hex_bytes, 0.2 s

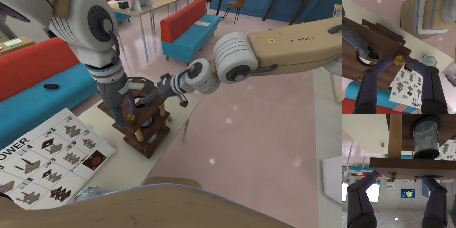R -77 327 343, -66 62 44, -55 0 -83, 89, tips 0 -53 146, 0 52 147. L -122 295 203, 0 100 0, -8 0 -100, 21, tips 0 20 145, 0 -17 146. Base. Head 4 54. Camera 635, 0 81 58, 100 0 0

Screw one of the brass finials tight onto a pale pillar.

8058047FA8008008004B980080080080080080080B8067FB800800800F42800800800800800800800800800800800
